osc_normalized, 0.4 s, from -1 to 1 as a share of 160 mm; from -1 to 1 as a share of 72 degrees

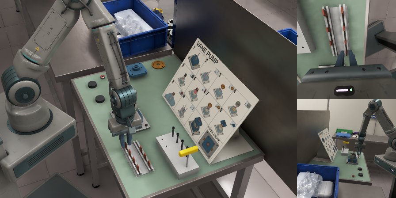R 235 -316 44, 0 0 -100, -89 45 0, 15. Base. Camera -439 -954 1047, 60 47 -65, 63 -78 1

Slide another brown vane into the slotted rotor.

[0.000, 0.000, 0.000, 0.000, 0.000, 0.000, 1.00, 0.000, 0.000, 0.000]
